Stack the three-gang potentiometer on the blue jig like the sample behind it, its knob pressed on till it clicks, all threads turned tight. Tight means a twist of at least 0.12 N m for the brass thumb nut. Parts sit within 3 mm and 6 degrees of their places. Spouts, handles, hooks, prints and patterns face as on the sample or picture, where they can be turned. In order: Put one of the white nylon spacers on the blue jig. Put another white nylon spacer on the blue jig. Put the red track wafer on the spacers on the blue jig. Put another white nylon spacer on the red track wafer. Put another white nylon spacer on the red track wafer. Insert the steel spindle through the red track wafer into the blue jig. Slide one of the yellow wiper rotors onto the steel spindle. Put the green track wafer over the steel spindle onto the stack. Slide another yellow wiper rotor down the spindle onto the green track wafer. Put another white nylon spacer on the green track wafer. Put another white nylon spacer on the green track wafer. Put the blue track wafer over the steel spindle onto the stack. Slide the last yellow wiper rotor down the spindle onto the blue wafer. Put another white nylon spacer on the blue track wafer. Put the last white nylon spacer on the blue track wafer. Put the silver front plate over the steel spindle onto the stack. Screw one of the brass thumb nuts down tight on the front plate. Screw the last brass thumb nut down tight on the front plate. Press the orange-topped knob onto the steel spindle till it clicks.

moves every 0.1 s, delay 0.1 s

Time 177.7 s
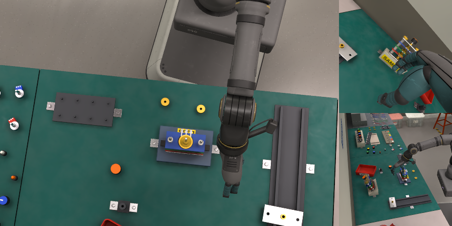C578 R538797275505600499485499401054t513506605i518572606m503573605e543740379

R566523458499502499500
R563531460499502499500
R559538463499502499500
R549545468500502499500
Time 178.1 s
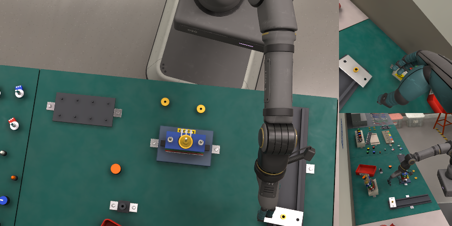C578 R558805262506600498483499402054t513506605i518572606m503573605e552751367

R539548475499502499500
R526547483
R516541490499501499500
R508528495
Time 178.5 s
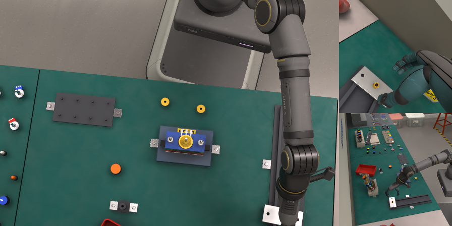C578 R568819256506600498481499402054t513506605i518572606m503573605e557762360

hold
hold
hold
hold
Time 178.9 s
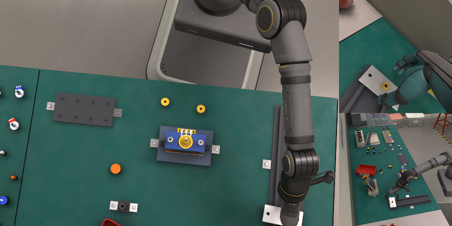C578 R569823255507600498481499402054t513506605i518572606m503573605e558764359

hold
hold
hold
hold
R499498500
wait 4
R499504500
R499508500
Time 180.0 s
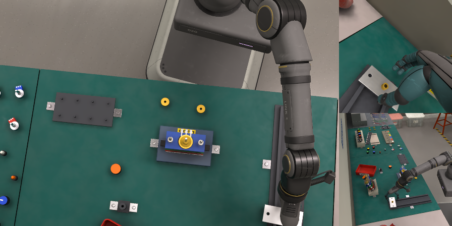C578 R569822255507600498481499402054t513506605i518572606m503573605e558764359

R499513500
R499515500
R499515501
R499514501
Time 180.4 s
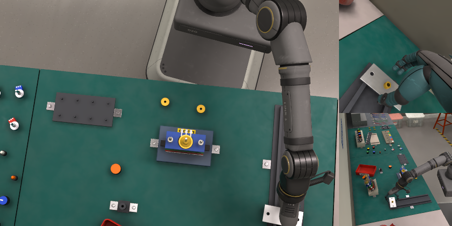C578 R569825255507600498481499402054t513506605i518572606m503573605e558765359

R499511500
R499508500
hold
hold
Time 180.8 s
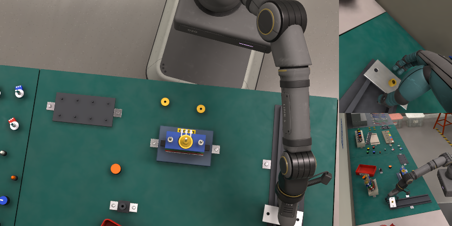C578 R569829255507600498481499402054t513506605i518572606m503573605e559766358

hold
hold
Rt500502500i500498500m500497500
Rt500508500i500492500m500492500
Rt500502500i500499500m500499500
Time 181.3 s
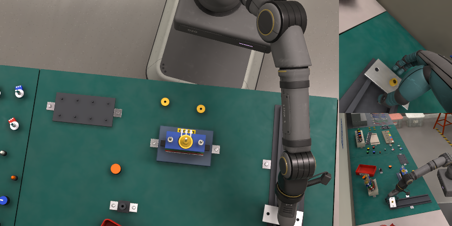C578 R569830255507600498481499402052t513506605i518571606m503572605e559766358

Rt500506500i500497500m500499500
Rt500502500i500497500m500496500
Rt500504500i500495500m500495500
Rt500504500i500495500m500495500
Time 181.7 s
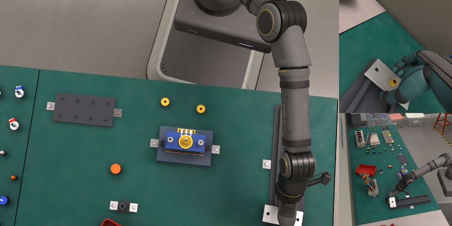C578 R569830255507600498481499402042t513512605i518566606m503566605e559766358

Rt500502500i500499500m500501500
Rt500506499i500497499m500500499
Rt500510499i499494499m500498500
R499498501t501510499
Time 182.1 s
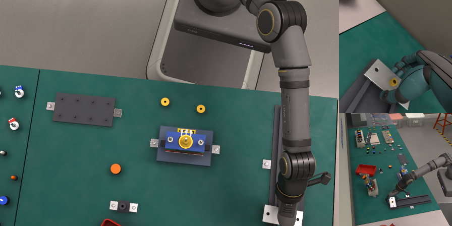C578 R569830255507600498481499402040t513513605i518565605m503566605e559766358

R498491501t501511499i500492499m500495500
R495482503t501511498i500491499m500495499
R485471510500499500500
R473463518
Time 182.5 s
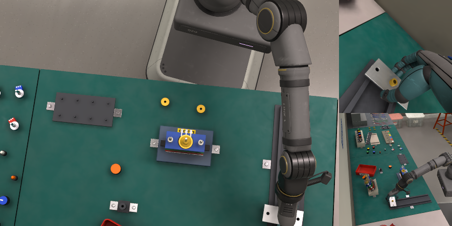C578 R568826256507600498481499402038t513513605i518564605m503565605e558764359

R461459527500498500500
R452459533500498500500e479454533
R446462537500497500500
R443465540501497500500
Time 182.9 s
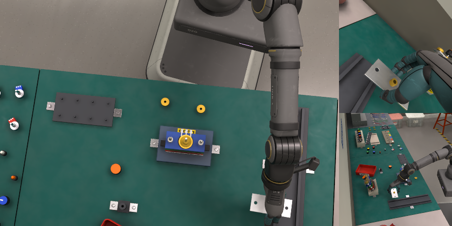C578 R556814264507600497483498401038t513513604i518564605m503565605e552751368

R441468541501497500500
R440470541501497500500
R440472541
R440473541500497500500
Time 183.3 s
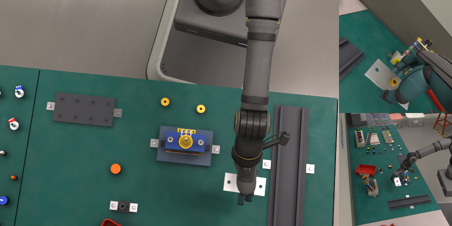C578 R538805276507600498486499401038t513513604i518564605m503565605e542740380

R442475540
R445478538501497500500
R452484533
R461491527
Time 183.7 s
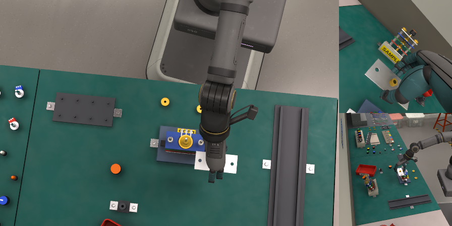C578 R522798288507600498489499401038t513513604i518564605m503565605e534735390

R474496518500499501500
hold
hold
hold
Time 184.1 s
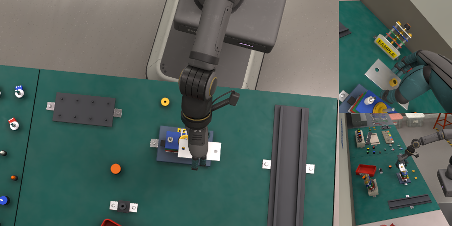C578 R516797293506600498490499401038t513513604i518564605m503565605e532734394

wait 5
R500500499
hold
hold
hold
R493501506
R487503512500500501500
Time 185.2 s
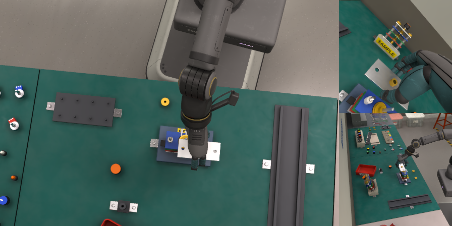C578 R516798293506600498490499401038t513513604i518564605m503565605e532734394

R482505517500501501500
R481506518
R484506516500501501500
R487505512
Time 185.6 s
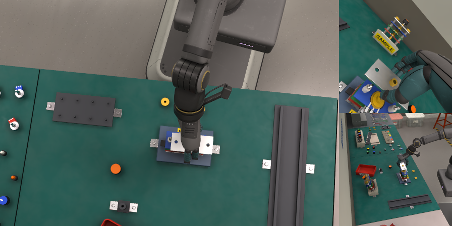C578 R511799298505600498489498401038t513513604i518564605m503565605e530733397

R491504508
R494504504501500501500
R497504502
R499504501
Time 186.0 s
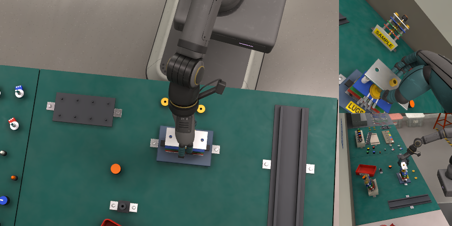C578 R508800300504600498489499401038t513513604i518564605m503565605e530733398

R500505500
R500506500500500500500
R499508500
R499509500
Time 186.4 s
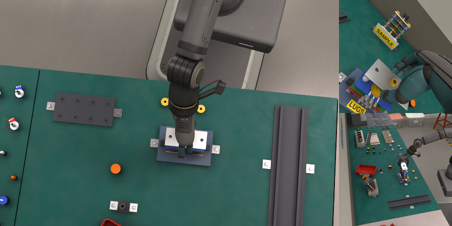C578 R508802300504600498489499401038t513513604i518564605m503565605e530733398

R499510500
R500510499
R500510499
R500509499
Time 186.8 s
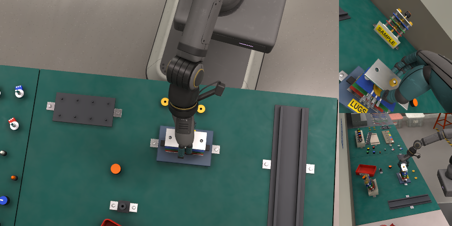C578 R508805300504600498489499401038t513513604i518564605m503565605e530733397

R499506500
hold
hold
hold
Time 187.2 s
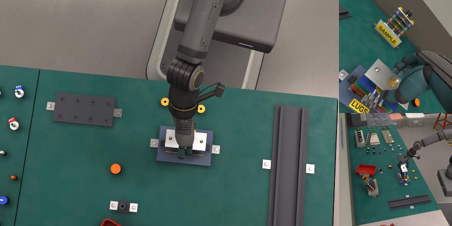C578 R508807300504600498489499401038t513513604i518564605m503565605e530733396

R499502500
R499504500
R499507500
R500508500
hold
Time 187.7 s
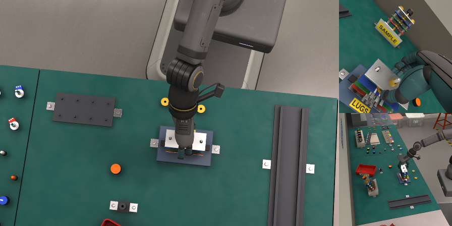C578 R508808300504600498489499401038t513513604i518564605m503565605e530733396

R500504500
hold
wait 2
R499499500t501506499i500496499m500498499
Rt500499500i500499500m500499500
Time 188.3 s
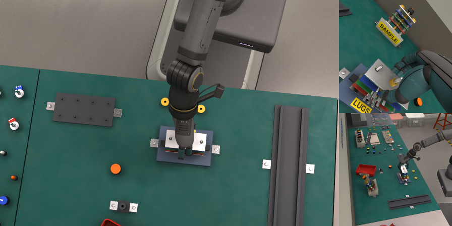C578 R508809300504600498489499401040t513512604i518564605m503565605e530733395

Ri500501500m500501500
Rt500499500i500502500m500502500
R500496500t500499500i500503500m500503500
R500493500t500498500i500503500m500503500
R500488500t500494500i500506500m500506500
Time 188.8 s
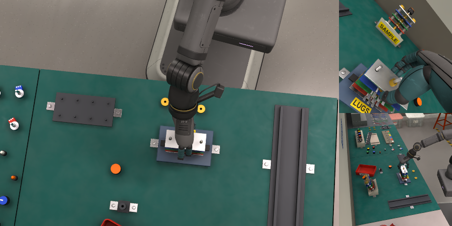C578 R508809300504600498489499401044t513511604i518567605m503568605e530733396

R499485500t500495500
R499487499t500497500
hold
hold
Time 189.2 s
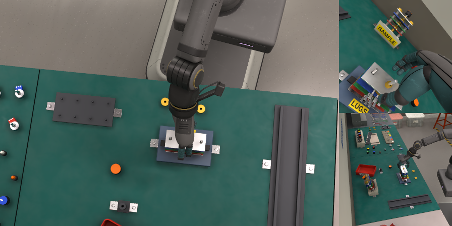C578 R508805300504600498489499401053t513506604i518572605m503572605e530733397

hold
R499499500
hold
R499498500t500503500i500498500m500497500
R500489501500499500500t500506500i500492500m500492500
R501479504500497500500i500490500m500495500
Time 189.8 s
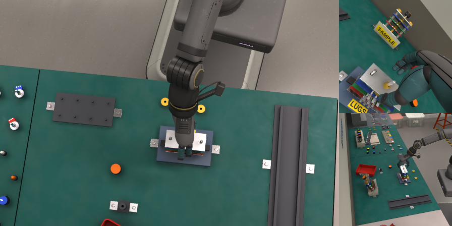C578 R508804300504600498489499401051t513507604i518571605m503571605e530733397

R506473517500488500500t500505500i500495500m500495500
R510475532500477501500t500504500i500496500m500495500
R514492545500469502500t500504500
R516513551500464502500t500501500m500499500e485500537
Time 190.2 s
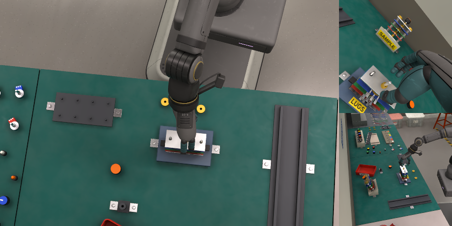C578 R510798303504600499497499400039t513513604i518564606m503565605e529732402

R516535547500462502500t500505499i500496499m500499499
R514550540501461501500t500501500i500499500m500499500
R510559529501462501500t500504500i500498500m500498500
R507561520500464502500t500500501i500502500m500500501
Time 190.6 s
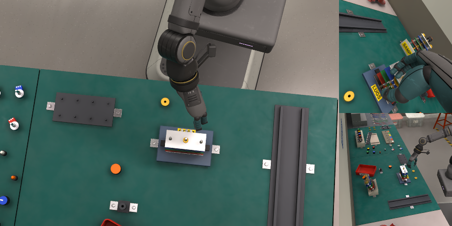C578 R515807319502600500539499408032t513516604i518560605m503562605e525732410

R504556512499469502500
R501547506498475502500t500499500
R500531503499483501500
R499517501
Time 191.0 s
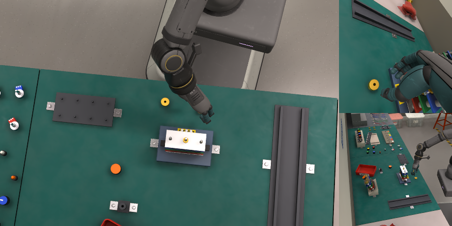C578 R516822323500600500564500423033t513517605i518562605m503562606e529733398

hold
hold
hold
hold
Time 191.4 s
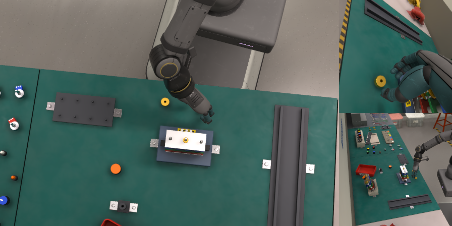C578 R516826323500600500570500429033t513517604i518562605m503562606e531734393

R502503502
R504507505
R506510506
R505511505
R503512503
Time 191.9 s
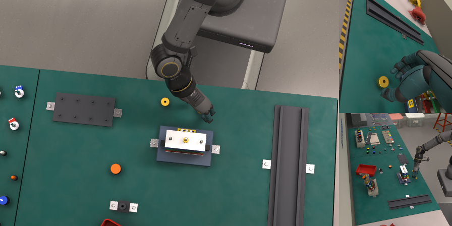C578 R518828324500600500570500429033t513517604i518562605m503562606e531734393

R501511501
R500509500
R499507500
hold
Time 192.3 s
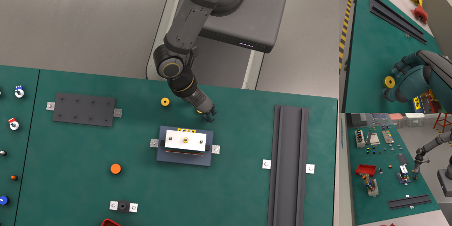C578 R518831325500600500570500429033t513517604i518562605m503562606e532734391

hold
hold
hold
Rt500503500i500498500m500496499
Rt500505500i500496500m500494499
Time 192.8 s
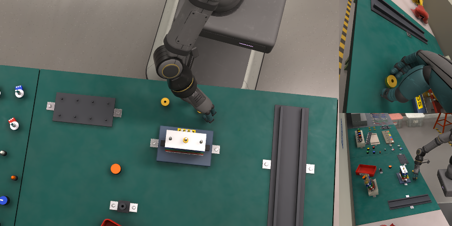C578 R518832325500600500570500429033t513517604i518562605m503562606e532735390

Rt500505500m500494500
Rt500505500i500496500m500495500
Rt500504500i500496500m500496500
Rt500504500i500496500m500495500
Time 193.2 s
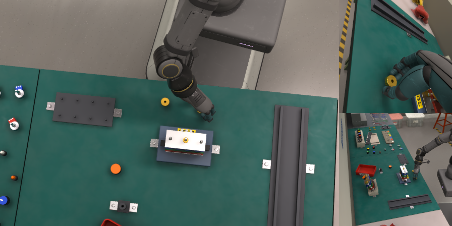C578 R518832325500600500570500429021t513523605i518557605m503555605e532735390

Rt500504500i500496500m500495500
Rt500499500i500496500m500501500
Rt500502499i499500500m500499499
Rt500507498i500498499m500498499
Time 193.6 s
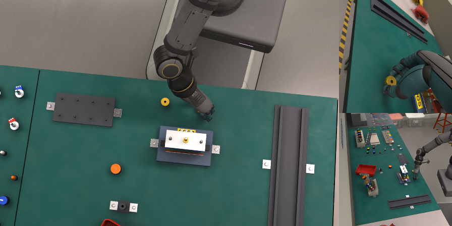C578 R518832325500600500570500429019t513522605i518554605m503554605e532735390

Rt501512497i500496499m500496499
Rt500509498i500496499
R500499499
R500492499t500507499
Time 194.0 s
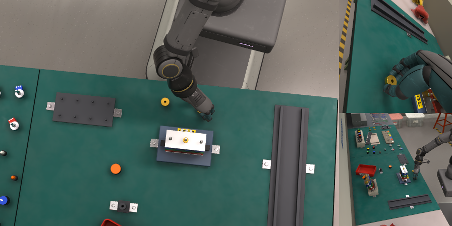C578 R518832325500600500570500429017t513525604i518555605m503554606e532735390

R500483499500501500500
R499469497500502500500
R499457494500504500500
R497447486500506500500
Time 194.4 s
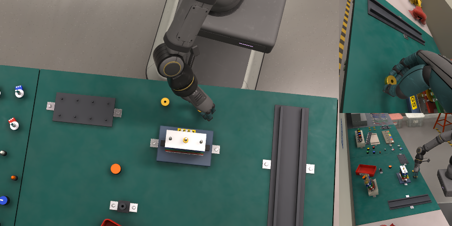C578 R518825324500600500569500428017t513525605i518555605m503553606e530733396

R497442478500507500500
R495442468500508500500
R494446460500508500500
R493453452500508500500
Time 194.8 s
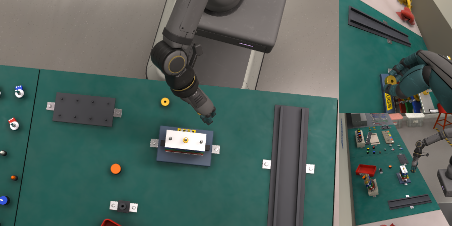C578 R517808317500600500563500423017t513525605i518555605m503553606e528732401

R493462448500508500500t500509497i499495498m501495498
R494473450500507500500t501510497i499494498e518511457
R495484457e516512460
R497492471499503500500
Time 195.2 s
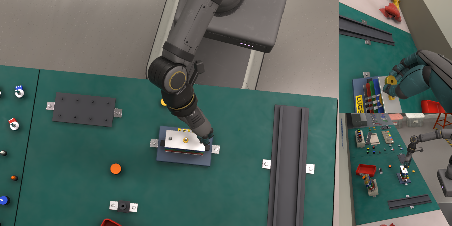C578 R515798302500600501557501418016t513525605i517554605m504553605e533735389

R498497484
Rt500507498i500496499m500496499
hold
R499500499
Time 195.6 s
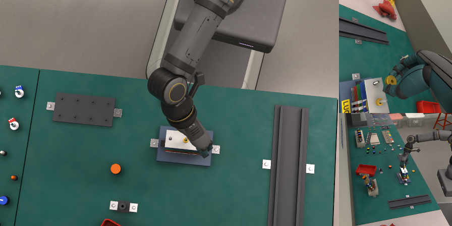C578 R515798298500600500556500417017t513524605i517554605m503553606e535736385

hold
R500500500
R502503502499500501500
R506506504498500502500
R507508505498500503500
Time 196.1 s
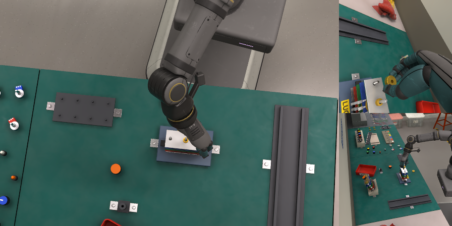C578 R515798298499600499556500417017t513524605i518554605m503553606e535736385

R507509504498500503500
R505509503
R502509502
R501508501500500501500
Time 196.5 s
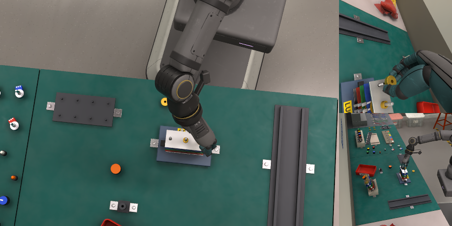C578 R517801299496600497556500417017t513524605i518554605m503553606e534735388

R500506500
R499506500
R499507500
R499508500
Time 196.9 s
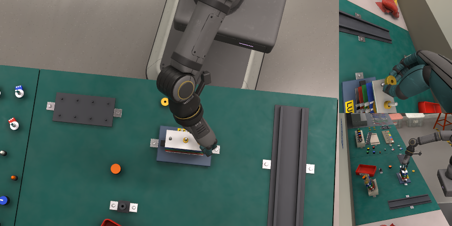C578 R517803299496600497556500417017t513524605i518554605m503553606e535735388

R500508500
R500508500
R499507500500503500500
R499506500500520500500
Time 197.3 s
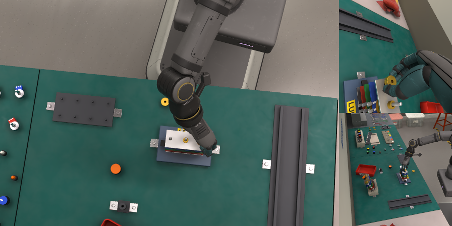C578 R517806299496600497556500417017t513524605i518554605m503553606e535735388

R499504500500538500500
R500501500500552500500
R500501499500556500500e504494525
R500500498499547500500t500507498m500495498
